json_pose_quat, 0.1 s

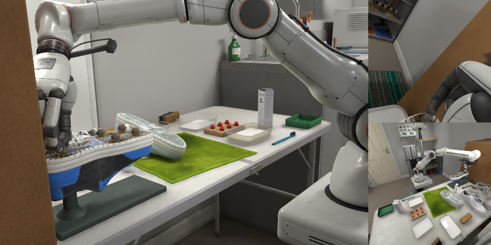R 454 534 859, -8 9 -99, -71 70 12, 2, tips 25 49 155, 26 81 158, 9 64 90, -14 60 80, -31 59 73. Base. Camera -164 844 1072, 66 -71 -24, -73 -68 -3
{"arm": {"position": [0.454, 0.534, 0.859], "rotation": [0.021, 0.385, -0.921, -0.055], "gripper": 0.002, "thumb": [0.025, 0.049, 0.155], "index": [0.026, 0.081, 0.158], "middle": [0.009, 0.064, 0.090], "ring": [-0.014, 0.060, 0.080], "little": [-0.031, 0.059, 0.073]}, "base": [0.000, 0.000, 0.000]}

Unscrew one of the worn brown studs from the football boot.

{"arm": {"rotation": [0.031, 0.442, -0.895, -0.054], "gripper": 0.000, "thumb": [0.025, 0.058, 0.150], "index": [0.027, 0.071, 0.152], "ring": [-0.014, 0.061, 0.079], "little": [-0.030, 0.059, 0.072]}}
